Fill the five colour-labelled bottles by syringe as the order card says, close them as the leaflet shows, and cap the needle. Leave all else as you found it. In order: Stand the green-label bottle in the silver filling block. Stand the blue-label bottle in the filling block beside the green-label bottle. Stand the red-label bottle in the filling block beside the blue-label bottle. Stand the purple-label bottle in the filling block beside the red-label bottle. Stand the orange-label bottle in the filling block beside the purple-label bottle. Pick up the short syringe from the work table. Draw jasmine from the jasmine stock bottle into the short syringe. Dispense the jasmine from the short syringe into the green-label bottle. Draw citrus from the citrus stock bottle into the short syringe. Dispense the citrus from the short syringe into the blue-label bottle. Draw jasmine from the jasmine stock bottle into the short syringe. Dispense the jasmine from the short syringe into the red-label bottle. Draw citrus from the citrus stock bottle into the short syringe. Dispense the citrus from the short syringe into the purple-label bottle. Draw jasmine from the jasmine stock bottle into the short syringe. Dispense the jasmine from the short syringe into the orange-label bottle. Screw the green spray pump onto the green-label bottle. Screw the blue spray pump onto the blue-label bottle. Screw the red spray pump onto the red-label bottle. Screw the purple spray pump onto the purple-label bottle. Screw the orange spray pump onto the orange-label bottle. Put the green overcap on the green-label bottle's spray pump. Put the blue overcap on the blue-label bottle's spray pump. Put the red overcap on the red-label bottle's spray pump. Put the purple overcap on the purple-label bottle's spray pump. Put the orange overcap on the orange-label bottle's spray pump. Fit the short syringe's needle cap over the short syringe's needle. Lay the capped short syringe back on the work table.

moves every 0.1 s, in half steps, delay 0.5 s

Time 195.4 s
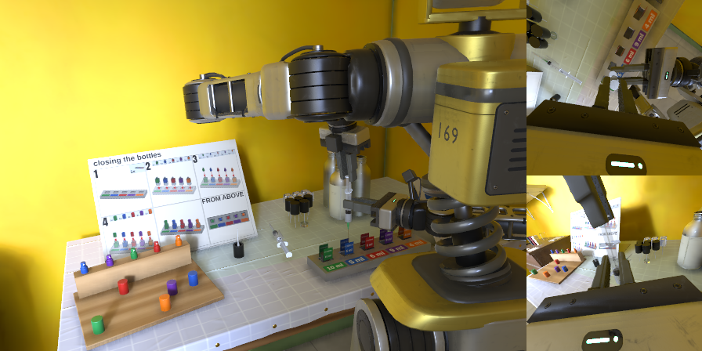C518 R547594479420502559559500580015e659585422 L549580479514598511562500422015e471527454

L499516497
L499516497
hold
hold
hold
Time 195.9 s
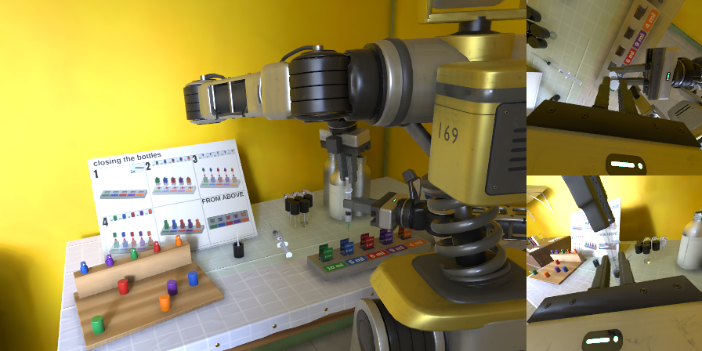C518 R547594479420502560560500580015e659585422 L549581479514598511562500422015e471527454

R500496500
hold
hold
hold
L501514498
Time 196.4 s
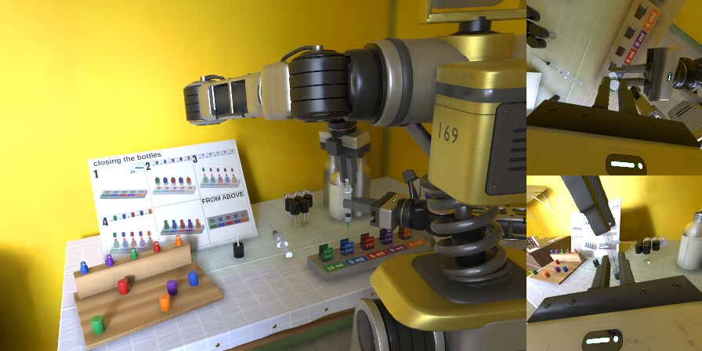C518 R547594479420502560560500580015e659585422 L549582479514598511562500422015e471528454

L501520498
L498518499
L498516499
hold
L499514497
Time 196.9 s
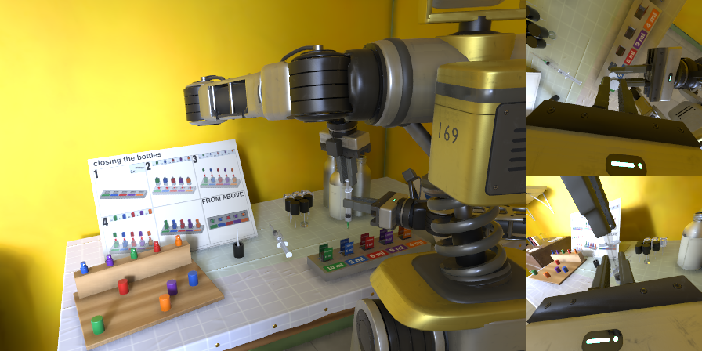C518 R547594479420501559559500580015e659585422 L549582479514598511562500422015e471528454

L499516497
hold
hold
R498496499
L500512500
